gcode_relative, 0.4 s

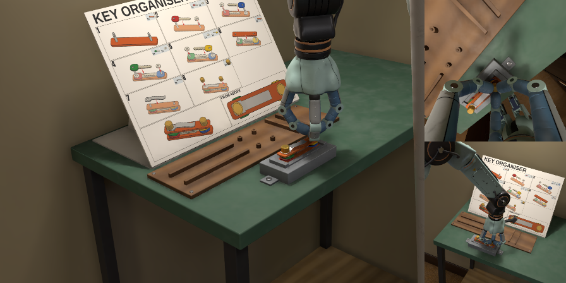R 412 -294 44, 1 -1 -100, -98 -22 0, 8, tips 0 -12 132, 11 5 132, -10 7 132. Base. Camera -171 484 495, 67 -61 -43, -70 -71 -6

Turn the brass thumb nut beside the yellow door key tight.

G91 G1 X0.0 Y0.0 Z0.0 A0.0 B0.0 C0.0 S11.5
M100 (thumb) 0.0 -11.9 5.3
M100 (index) 18.2 2.2 11.6
M100 (middle) -10.7 14.7 10.2
